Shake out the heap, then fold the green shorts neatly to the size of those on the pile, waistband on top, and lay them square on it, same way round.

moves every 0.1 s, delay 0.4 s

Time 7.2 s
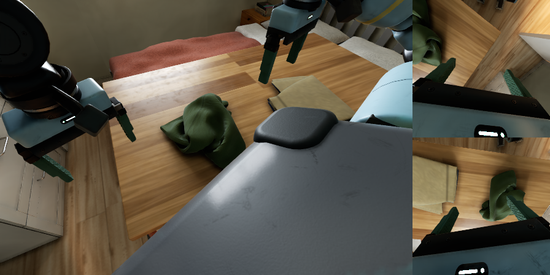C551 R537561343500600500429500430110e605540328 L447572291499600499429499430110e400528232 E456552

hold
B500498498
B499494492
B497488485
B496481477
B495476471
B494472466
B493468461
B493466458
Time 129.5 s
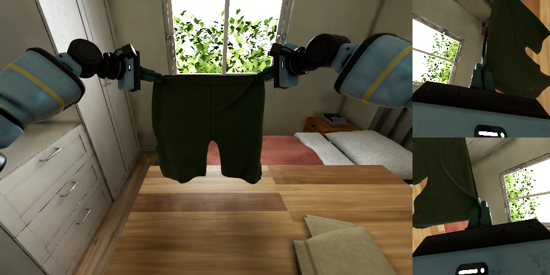C529 R537534405452542577499412547003e593529293 L456534403567535566501588453003e404540296 E500530

hold
hold
hold
hold
hold
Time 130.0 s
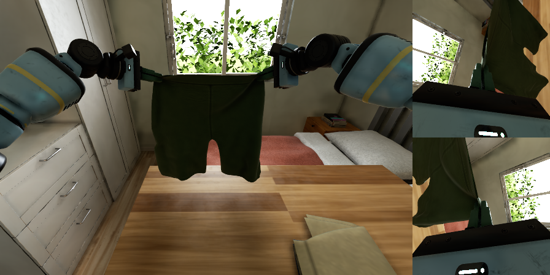C529 R537534405452542577499412547003e593529293 L456534403567535566501588453003e404540296 E500530

hold
hold
hold
hold
hold
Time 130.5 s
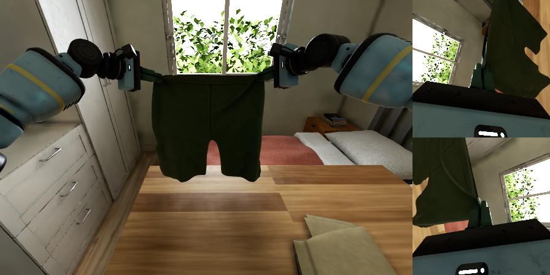C529 R537534405452542577499412547003e593529293 L456534403567535566501588453003e404540296 E500530

hold
hold
hold
hold
hold
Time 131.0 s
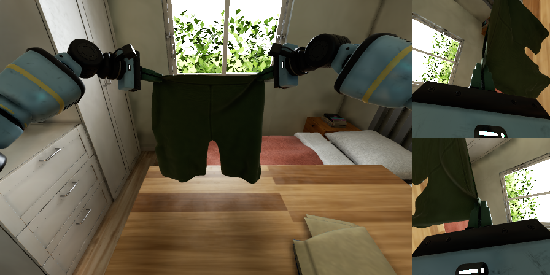C529 R537534405452542577499412547003e593529293 L456534403567535566501588453003e404540296 E500530

hold
hold
hold
hold
hold
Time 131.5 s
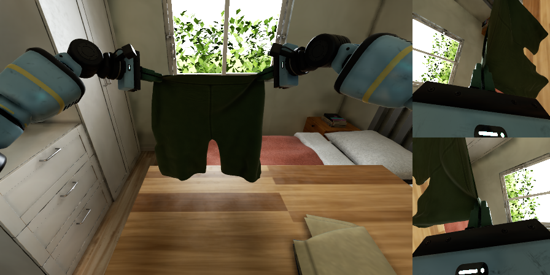C529 R537534405452542577499412547003e593529293 L456534403567535566501588453003e404540296 E500530

hold
hold
hold
hold
hold
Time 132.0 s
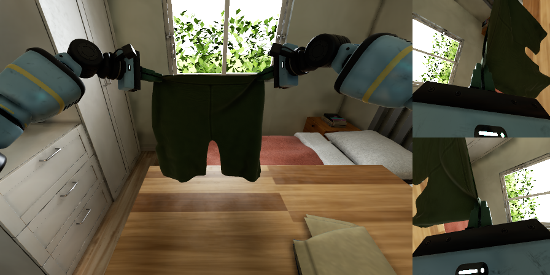C529 R537534405452542577499412547003e593529293 L456534403567535566501588453003e404540296 E500530

hold
hold
hold
hold
hold
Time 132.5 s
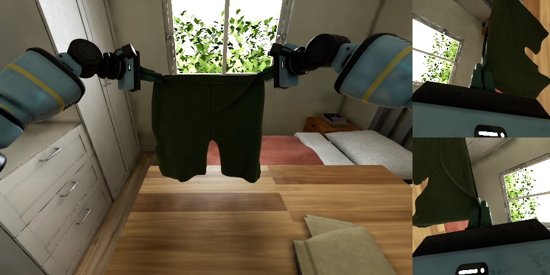C529 R537534405452542577499412547003e593529293 L456534403567535566501588453003e404540296 E500530

hold
hold
hold
hold
hold
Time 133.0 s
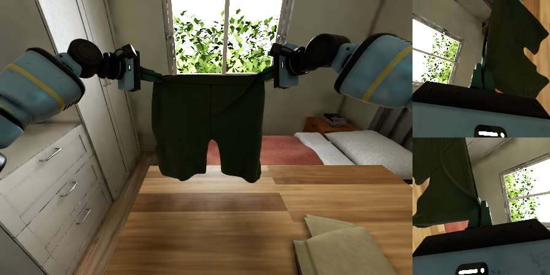C529 R537534405452542577499412547003e593529293 L456534403567535566501588453003e404540296 E500530

hold
hold
hold
hold
R500511497 L499511497
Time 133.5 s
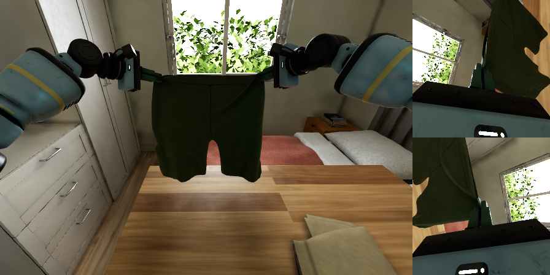C529 R537534405452542577499412547003e593529293 L456534403567535566501588453003e404540296 E500530

R500522494499500500500 L499522494499500500500e483510495
R500528492 L499528492498500500500
R500526490499500501500 L499526490498500500500
R500525488498500501500e514503493 L500526487498500500500
R501527486497500500500 L500526485498500500500
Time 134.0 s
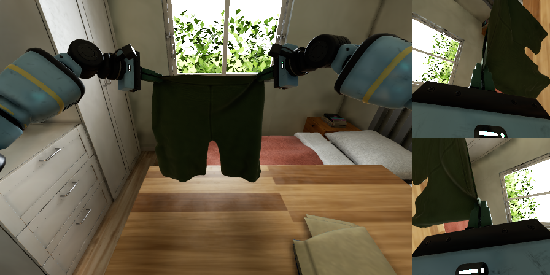C529 R537535404452542577499412547003e593530293 L455535403567535566501588453003e402541296 E500530

R500527483498500500500 L499527483498500501500
R500527480498500500500 L499526480497500500500
R500526477497500500500 L500526477497500500500
R500526475497500500500 L500525474497500500500
R500526472497500500500e516501488 L500526471497500500500
